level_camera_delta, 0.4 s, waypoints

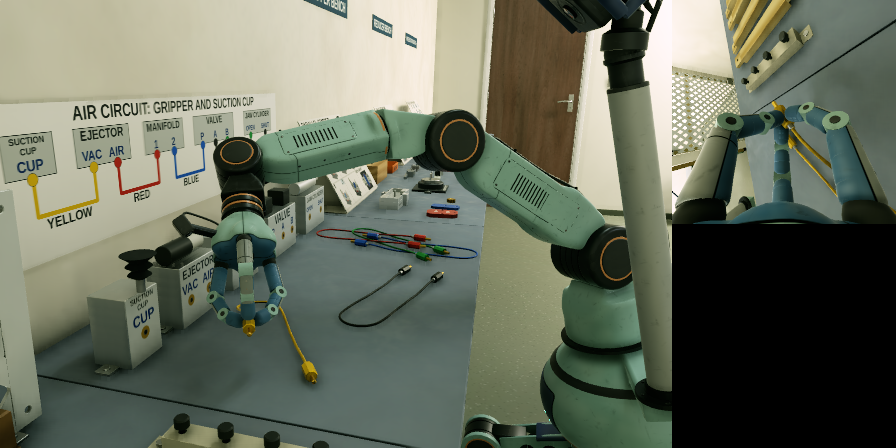R -110 284 613, 15 63 -76, -11 78 62, 6, tips 0 -9 141, 12 3 143, -12 3 143. Base. Camera 371, 0 26 97, 100 0 0

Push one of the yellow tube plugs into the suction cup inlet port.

R486493506489550493501t500511494i471492480m528491480
